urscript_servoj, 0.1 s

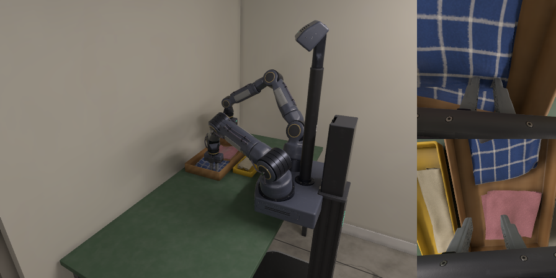R joints 15 39 9 82 -30 60 -83, 538 -310 181, 0 0 -100, 100 1 0, 42. L joints -23 81 11 59 -35 53 -35, 533 -110 21, 1 -4 -100, -100 -8 0, 20. Torso joints 583. Base. Camera -261 1239 922, 48 -78 -40, -86 -51 -4
servoj([0.2645, 0.6828, 0.1632, 1.4265, -0.5251, 1.0451, -1.4525]) # right
rq_move(157) # right
servoj([-0.3961, 1.4224, 0.1968, 1.0354, -0.6164, 0.9219, -0.6137]) # left
rq_move(208) # left
set_torso([0.583])
set_base([0.000, 0.000, 0.0000])

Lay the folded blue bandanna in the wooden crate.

servoj([-0.3867, 1.4102, 0.1937, 1.0551, -0.6177, 0.9182, -0.6177]) # left
set_base([0.000, 0.000, 0.0001])
